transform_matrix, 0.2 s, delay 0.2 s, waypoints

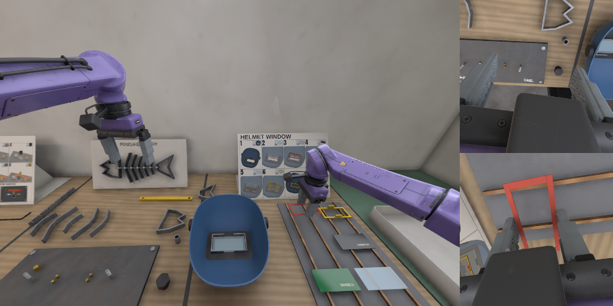R 580 -228 63, 1 0 -100, -98 -18 -1, 50. L 485 324 294, 0 0 -100, 0 -100 0, 94. Base. Camera 141 9 512, 88 9 -47, 11 -99 0
right matrix: 0.175 -0.984 0.014 0.580 -0.985 -0.175 0.002 -0.228 0.001 -0.014 -1.000 0.063; gripper: 0.050
left matrix: 1.000 0.000 0.000 0.485 0.000 -1.000 0.001 0.324 0.000 -0.001 -1.000 0.294; gripper: 0.094
base: 0.000 0.000 0.000

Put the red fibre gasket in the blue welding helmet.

right matrix: 0.177 -0.984 -0.003 0.540 -0.984 -0.177 -0.003 -0.142 0.002 0.004 -1.000 0.133; gripper: 0.045
left matrix: 1.000 0.000 0.001 0.485 0.000 -1.000 0.000 0.324 0.001 0.000 -1.000 0.294
base: 0.000 0.000 0.001
